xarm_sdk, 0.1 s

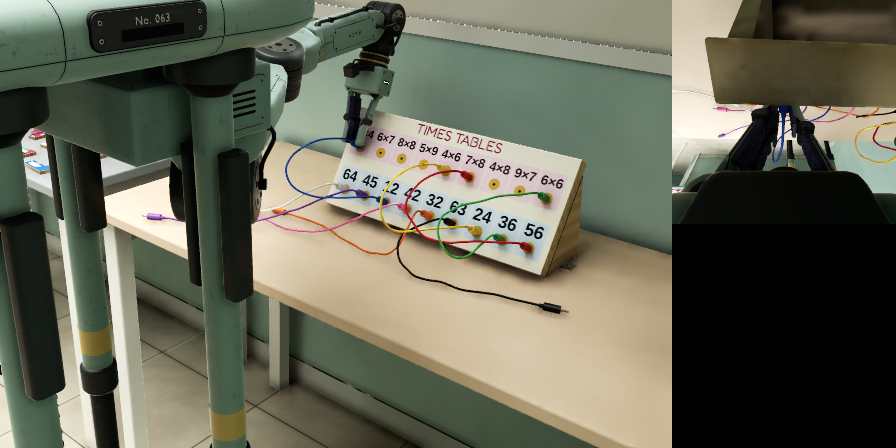R 804 214 161, -33 -1 -94, 3 -100 0, 13. Base. Camera -420 -721 636, 71 57 -40, 64 -77 3
arm.set_servo_cartesian([803.8, 214.1, 161.4, 179.9, 19.5, 1.9])
arm.set_gripper_position(91)
base.move(0.0, 0.0, 0.0)

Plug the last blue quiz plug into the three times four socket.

arm.set_servo_cartesian([807.8, 214.2, 158.4, 180.0, 19.3, 2.0])
arm.set_gripper_position(0)
base.move(-0.2, 0.0, 0.0)
